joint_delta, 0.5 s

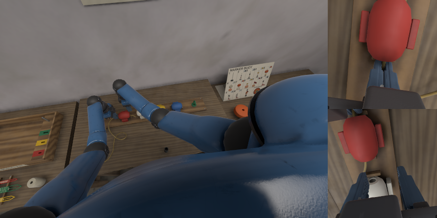R joints -27 40 52 0 -92 -54, 599 46 109, 0 0 -100, 99 -17 0, 50. L joints 0 28 61 13 -91 -102, 590 168 46, -4 -22 -97, -98 20 0, 5. Torso joints 747. Base. Camera 92 -23 855, 46 -18 -87, -36 -93 0

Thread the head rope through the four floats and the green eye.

R507388622565554614500 L500500499500500500496
